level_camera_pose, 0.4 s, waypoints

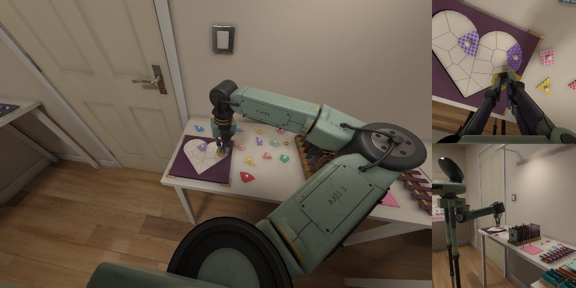R 26 467 399, 1 100 0, 98 -1 19, 9. Base. Head 10 48. Camera 538, 0 74 67, 100 0 0
R507617350501600500598499519009 B500500500 E500500

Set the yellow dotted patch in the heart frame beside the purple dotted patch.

R505623350500600500598500521006 E497500
